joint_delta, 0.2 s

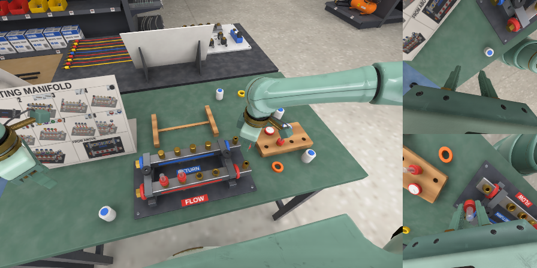R joints 85 51 -107 112 101 -85 39, 400 -239 138, 1 -1 -100, -76 65 -1, 26. L joints 88 68 -95 122 114 -100 -149, 372 305 221, 0 0 -100, -82 -58 0, 41. Torso joints 451. Base. Camera 106 -17 630, 59 -14 -79, -23 -97 0

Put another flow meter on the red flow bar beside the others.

R511434500534508475537474 L500500500500500501499500 B500500500
